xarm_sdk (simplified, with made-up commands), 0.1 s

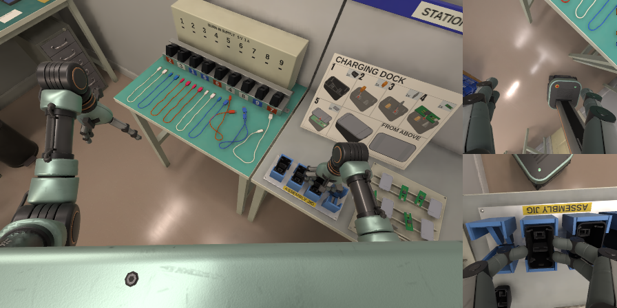R 407 -323 859, -1 3 -100, 56 83 2, 34, tips 0 -26 130, 12 26 130, -12 26 131. L 506 360 1050, 0 0 -100, 0 -100 0, 126, tips 0 75 145, 12 -74 147, -12 -74 147. Base. Camera 118 -1 1645, 47 -1 -88, -1 -100 0
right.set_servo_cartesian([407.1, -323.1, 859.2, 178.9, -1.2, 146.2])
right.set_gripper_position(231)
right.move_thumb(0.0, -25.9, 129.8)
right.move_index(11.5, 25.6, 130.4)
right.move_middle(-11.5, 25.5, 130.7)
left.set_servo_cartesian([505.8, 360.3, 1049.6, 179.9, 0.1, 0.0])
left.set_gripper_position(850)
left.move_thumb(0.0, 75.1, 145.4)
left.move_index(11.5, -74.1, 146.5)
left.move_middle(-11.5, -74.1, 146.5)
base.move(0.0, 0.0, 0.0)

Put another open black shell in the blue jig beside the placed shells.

right.set_servo_cartesian([407.2, -323.1, 859.4, 178.9, -1.2, 146.2])
right.set_gripper_position(253)
right.move_thumb(0.0, -27.9, 129.9)
right.move_index(11.5, 27.6, 130.4)
right.move_middle(-11.5, 27.5, 130.7)
left.set_servo_cartesian([505.8, 360.1, 1049.6, 179.9, 0.2, 0.0])
base.move(-0.1, -0.1, 0.0)
